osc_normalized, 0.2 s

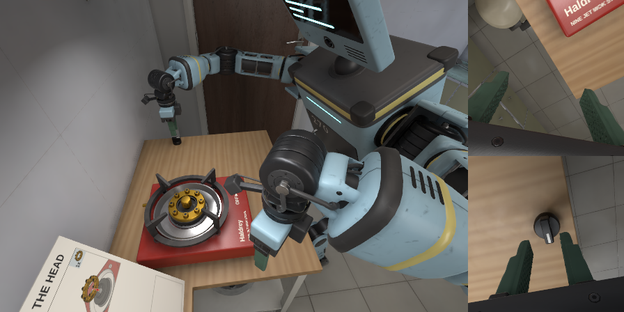R 629 -304 909, -1 -1 -100, -25 -97 1, 32. L 498 316 1019, 1 0 -100, -84 -54 -1, 82. Base. Camera 627 474 1415, -24 -71 -67, -94 33 -2

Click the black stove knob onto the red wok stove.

[0.000, 0.000, 0.000, 0.000, 0.000, 0.000, 0.42, -0.014, 0.052, -0.011, -0.002, 0.005, 0.006, -0.49, 0.000, 0.000, 0.000]
